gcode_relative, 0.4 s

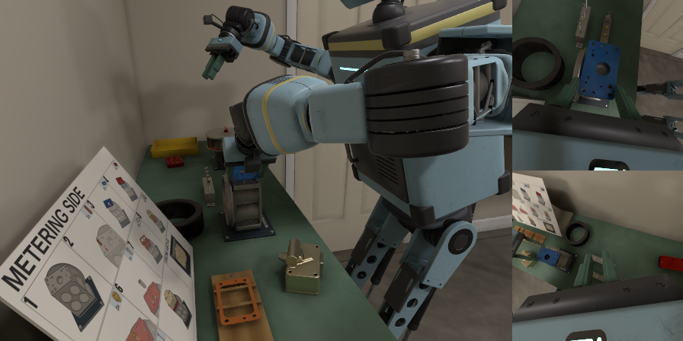R 472 -281 1211, 54 35 -76, 54 -84 0, 17. L 420 36 1002, 1 -64 -77, -100 0 -1, 65. Base. Camera 532 753 1276, -18 -92 -35, -98 20 -3

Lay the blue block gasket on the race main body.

T2 G91 G1 X-0.8 Y0.2 Z-7.5 A0.0 B0.0 C0.0 S61.9
